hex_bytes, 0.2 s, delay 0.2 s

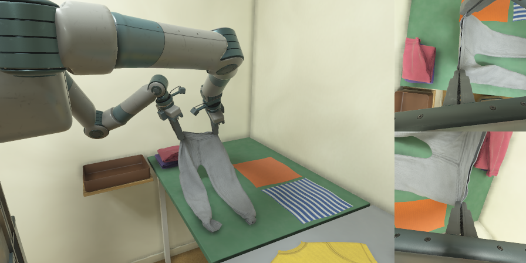R 71 405 1162, 9 83 56, -34 -50 80, 3. L -87 403 1097, 27 92 28, 57 8 -81, 3. Base. Camera 1414, -1 33 94, 100 3 0

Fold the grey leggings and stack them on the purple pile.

8427708F0800800800FFF79081B90B800800800FFF800800800
